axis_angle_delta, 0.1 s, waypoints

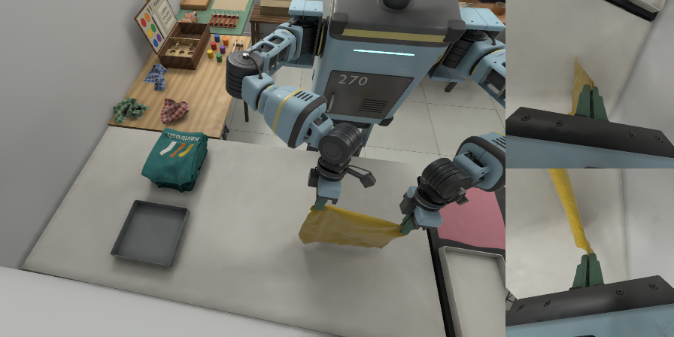R 551 -132 1115, 27 -1 -96, 96 0 27, 2. L 546 125 1034, 27 -1 -96, 96 1 27, 3. Base. Camera 837 -239 1741, -50 -13 -86, -19 98 -3

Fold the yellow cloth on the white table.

right position: -3.7 0.0 -2.4; rotation: -0.07 -0.98 -0.20 0.2; gripper: 0.3
left position: -3.2 0.0 -2.5; rotation: -0.48 -0.88 -0.04 0.5; gripper: 0.5
base: 0.0 0.0 0.0
